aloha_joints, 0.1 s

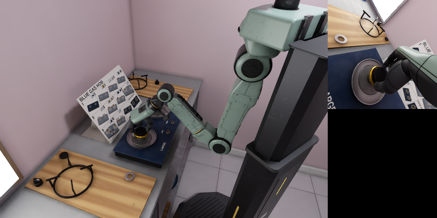R joints -36 0 132 11 -95 -31, 406 289 121, 17 -7 -98, 38 92 0, 32, tips 20 21 148, 19 90 150, 8 54 76, -14 52 67. Torso joints 641. Base. Camera -322 630 865, 66 -44 -61, -54 -84 1
[-0.624, 0.003, 2.307, 0.191, -1.665, -0.538, 0.27, 0.020, 0.021, 0.148, 0.019, 0.090, 0.150, 0.008, 0.054, 0.076, -0.014, 0.052, 0.067, 0.641, 0.000, 0.000, 0.000]

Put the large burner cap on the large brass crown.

[-0.624, -0.009, 2.309, 0.192, -1.663, -0.540, 0.14, 0.021, 0.040, 0.145, 0.021, 0.073, 0.147, 0.008, 0.053, 0.076, -0.014, 0.052, 0.067, 0.640, 0.000, 0.000, 0.000]
